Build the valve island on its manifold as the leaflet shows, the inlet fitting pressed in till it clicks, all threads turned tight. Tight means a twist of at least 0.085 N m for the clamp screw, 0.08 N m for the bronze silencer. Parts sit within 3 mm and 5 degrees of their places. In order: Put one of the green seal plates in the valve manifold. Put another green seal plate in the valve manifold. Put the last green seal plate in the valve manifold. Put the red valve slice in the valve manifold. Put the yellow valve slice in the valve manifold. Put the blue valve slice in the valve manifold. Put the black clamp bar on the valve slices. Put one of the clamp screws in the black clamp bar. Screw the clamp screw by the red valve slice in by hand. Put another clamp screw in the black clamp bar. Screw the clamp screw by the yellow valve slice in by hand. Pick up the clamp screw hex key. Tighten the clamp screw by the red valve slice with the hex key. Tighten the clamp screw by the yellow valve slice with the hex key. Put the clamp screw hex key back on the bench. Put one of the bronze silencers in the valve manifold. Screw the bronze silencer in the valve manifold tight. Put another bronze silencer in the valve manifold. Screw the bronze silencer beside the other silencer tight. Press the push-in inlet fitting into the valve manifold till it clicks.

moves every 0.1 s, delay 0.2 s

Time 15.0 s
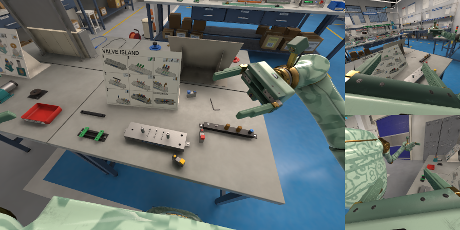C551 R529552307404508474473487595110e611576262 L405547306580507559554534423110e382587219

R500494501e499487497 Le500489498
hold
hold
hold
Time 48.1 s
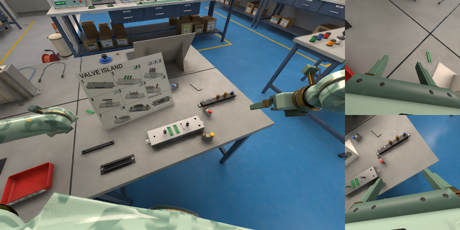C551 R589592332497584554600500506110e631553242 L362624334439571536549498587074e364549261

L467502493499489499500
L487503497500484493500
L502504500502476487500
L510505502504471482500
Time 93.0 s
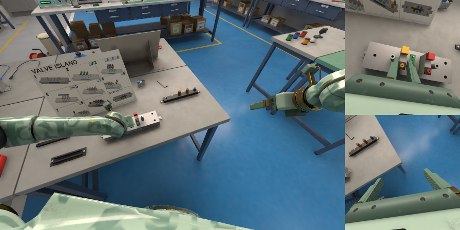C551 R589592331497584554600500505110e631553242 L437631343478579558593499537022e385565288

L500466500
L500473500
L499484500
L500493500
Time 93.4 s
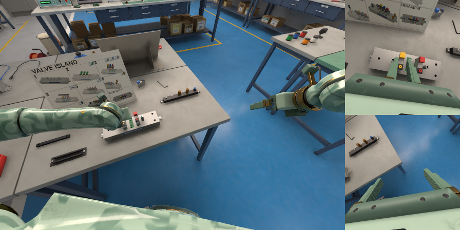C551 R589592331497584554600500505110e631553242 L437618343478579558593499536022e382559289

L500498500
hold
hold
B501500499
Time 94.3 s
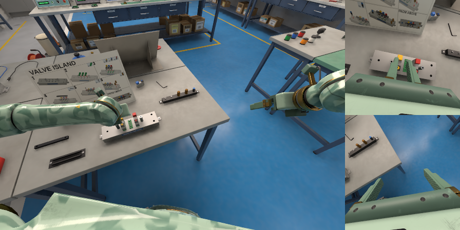C551 R589592332497584555600500505110e632553242 L437615343478579558593499537022e383559290

B525503473
B527503471
B529503469
B529503468
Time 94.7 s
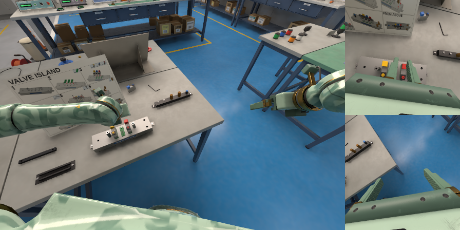C551 R589592331497584555600500505110e632553242 L437615343478579558593499537022e383559292

B529503468
B527503470
B525503472
B522502475
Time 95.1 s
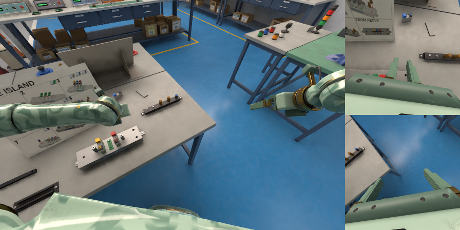C551 R589592331497584554600500505110e631553242 L437615343478579558593499537022e382559289

B519502479
B515502484
B510501489
B505501494
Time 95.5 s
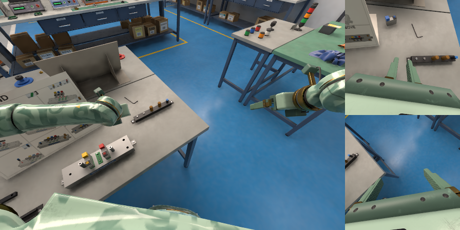C551 R589592331497584554600500505110e631553242 L437615343478579558593499537022e382559290

hold
L500499499
hold
hold
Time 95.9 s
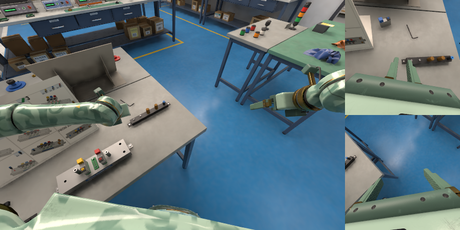C551 R589592331497584554600500505110e631553242 L437615343478579558593499537022e382559289

L488501509501495500540
L475502520502490501540
L463504530502485501539
L457504536503482502500
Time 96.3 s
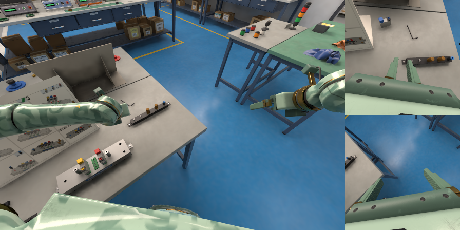C551 R589592331497584554600500505110e631553242 L432616347474578557590499543063e382559289

L453504539503480502500
L451504540503480502500
L451505539503480503500
L453505538503480503500
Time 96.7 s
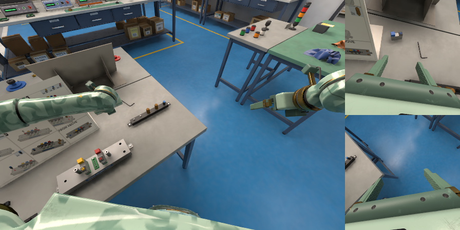C551 R589592331497584554600500505110e631553242 L416618361459575551577499563075e384559291

L456507536503481503500
L460510531502483503500
L474515520502490502500
L489517508501496501500
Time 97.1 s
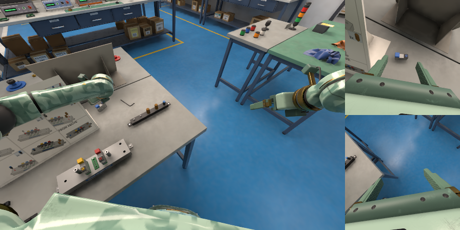C551 R589592331497584554600500505110e631553242 L397621377443572540557499582075e393562298

L498512501
L501504500501500500500
L500500500
hold
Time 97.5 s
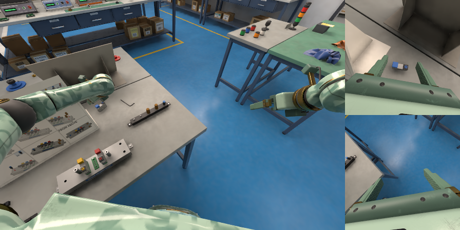C551 R589592331497584554600500505110e631553242 L392627381440571536551499586075e396564299

L500502500
L499510500
L499520501
L499527501e512508504
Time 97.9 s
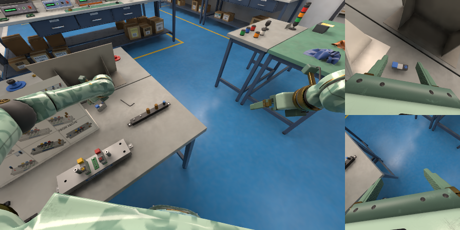C551 R589592331497584554600500505110e631553242 L392627381440571537551499586075e397565299

L499526500
L500520500
L500515499
L500508499
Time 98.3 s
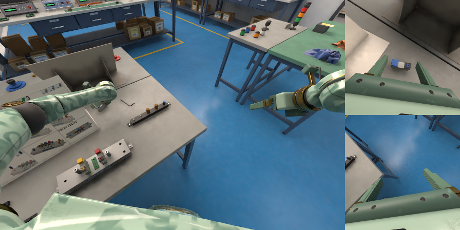C551 R589592331497584554600500505110e631553242 L391638381440571536551499586075e402568300

hold
hold
hold
hold
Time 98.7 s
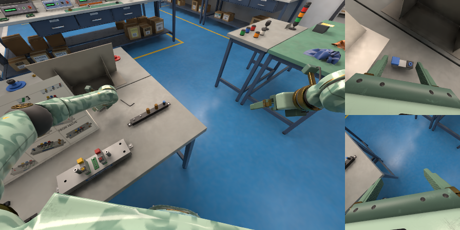C551 R589592331497584554600500505110e631553242 L391641381440571537551499586075e403569301

hold
L501499501
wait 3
L500500499500500500470
hold
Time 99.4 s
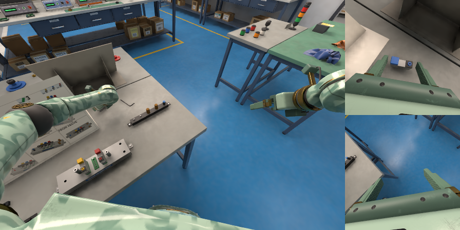C551 R589592331497584554600500505110e631553242 L392641382440571537551499586075e403569301

hold
L500499500
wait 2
L500497500
L500485500
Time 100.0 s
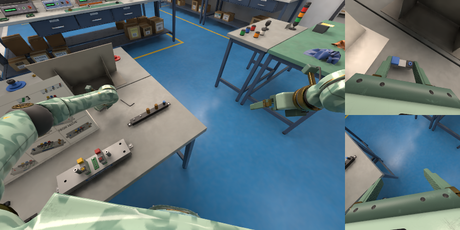C551 R589592331497584554600500505110e631553242 L392641382440571537551499586055e403569301

L500470499
L500458499
L500452500
L500449500
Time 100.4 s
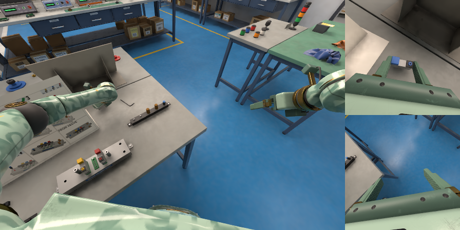C551 R589592331497584554600500505110e631553242 L392631382440571537551499586055e398565300

L501449499
L506452496500499499500
L514455493500499498500e492481500
L529464486500500497500
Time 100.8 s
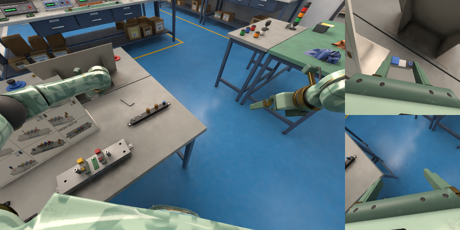C551 R589592331497584554600500505110e631553242 L392613381440571537551499586055e392557298

L545476479501500495500
L553487473501499494500
L555494469500499494500
L552497464500500495500
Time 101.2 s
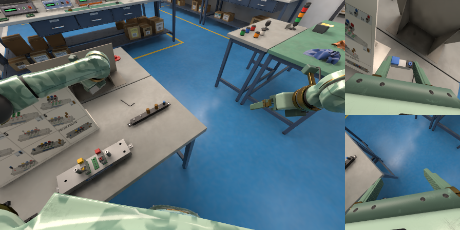C551 R589592331497584554600500505110e631553242 L409599373445574538551493586055e391554299

L548497458499500496500e507495507
L541497451
L534497446498499500500
L524496442498499502500e505472509
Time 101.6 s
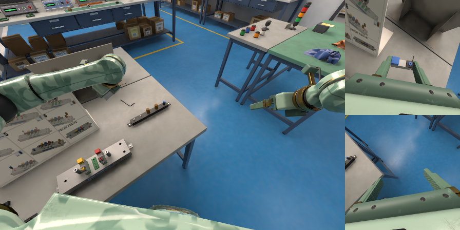C551 R589592331497584554600500505110e631553242 L427598359450577538551491586055e393552301

L516494439498499504500e507455512
L504493437498499506500e512446512
L495494439498499508500
L491504447498499507500
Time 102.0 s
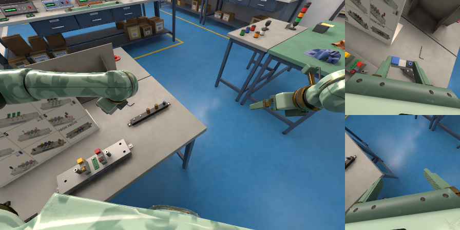C551 R589592331497584554600500505110e631553242 L436596334447576538551493586055e396537305

L492515460499499506500
L495522476
L499522491
L500515498499499500500
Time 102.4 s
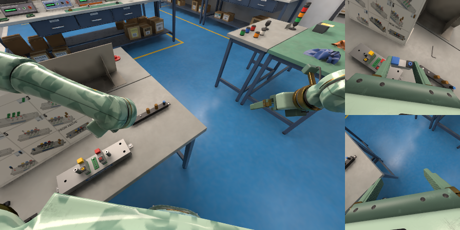C551 R589592331497584554600500505110e631553242 L433601314440571537552499586055e402531308

hold
hold
hold
B500500502
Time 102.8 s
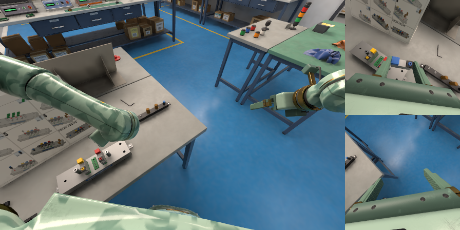C551 R589592331497584554600500505110e631553242 L433604314440571536551500586055e402535309

B500500510
B500500521
B500500533
B500500544
